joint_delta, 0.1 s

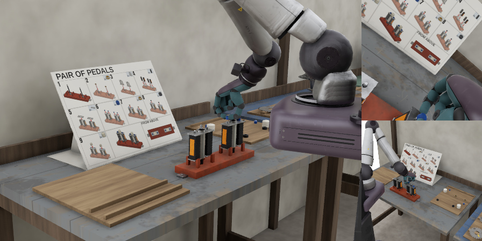R joints -14 51 -65 138 121 57 -121, 353 -196 925, 0 0 -100, 95 -31 0, 1, tips 18 34 106, 18 56 108, 7 45 64, -10 43 57, -22 42 52. Torso joints 736. Base. Camera -82 1117 1261, 40 -89 -24, -91 -41 1

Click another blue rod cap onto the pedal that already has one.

R497514508509544511471499t500503499i501495498m500500500r500500500l500500500 B500500500
